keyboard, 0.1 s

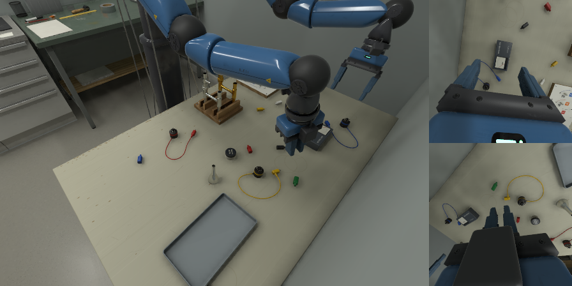R 217 424 372, 19 98 7, -92 20 -33, 16. L 442 393 595, -24 94 -25, -73 0 69, 81. Base. Camera 1470, 1 74 67, 100 -1 0

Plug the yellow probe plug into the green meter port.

R> f10 L> f10
